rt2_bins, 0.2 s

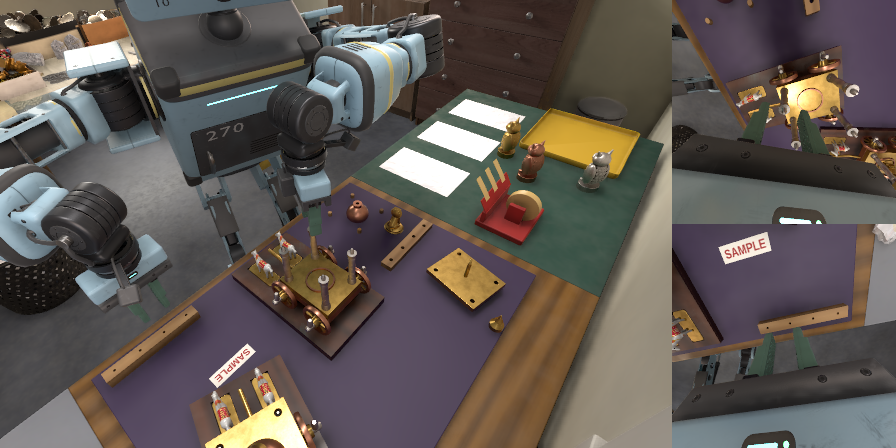R 474 -318 884, 0 2 -100, 31 -95 -2, 26. L 496 -21 950, -1 0 -100, 98 -21 -1, 41. Base. Camera 929 -213 1399, -62 35 -70, 52 86 -3

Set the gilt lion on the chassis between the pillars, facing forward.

0 128 128 128 128 128 128 194 124 149 138 128 128 141 161 128 128 128
